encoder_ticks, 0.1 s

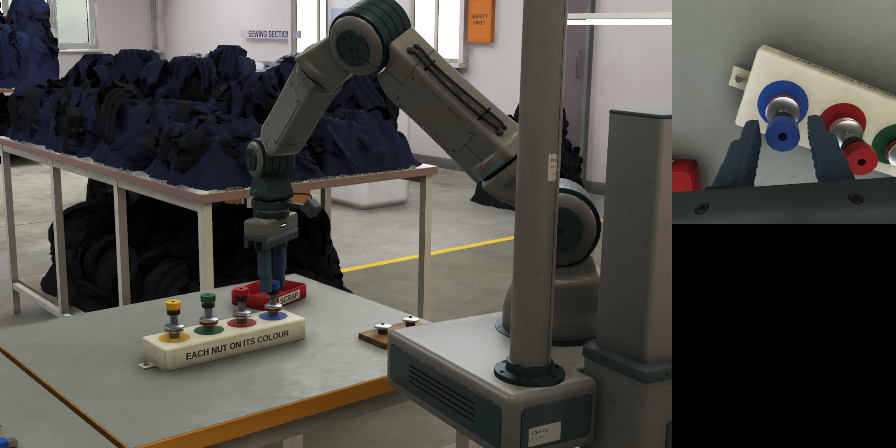R joints -53 42 -34 100 30 48 149, 520 249 923, 0 0 -100, -58 81 0, 36. Torso joints 545. Base. Camera -987 896 1373, 87 -45 -21, -46 -89 0
1445,2523,1659,3187,2393,2593,3745,36,545,0,0,2048

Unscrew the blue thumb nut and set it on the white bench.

1446,2522,1660,3187,2391,2594,3742,0,545,0,0,2048
